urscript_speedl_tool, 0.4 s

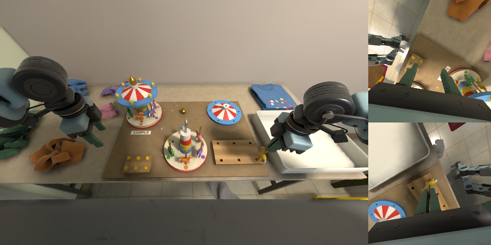R 308 390 199, 0 100 0, -24 0 -97, 5. L -283 349 223, 1 100 -1, -29 1 96, 58. Base. Head 0 51. Camera 534, 0 78 62, 100 0 0

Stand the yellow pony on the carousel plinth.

speedl(in_tool([-0.037, -0.002, -0.086, 0.00, 0.00, -0.18]), a=5) # right
rq_move(255) # right
speedl(in_tool([0.000, 0.000, 0.000, 0.00, 0.00, 0.00]), a=5) # left
rq_move(121) # left
set_base([0.000, 0.000, 0.000])
set_head([0.00, 0.00])
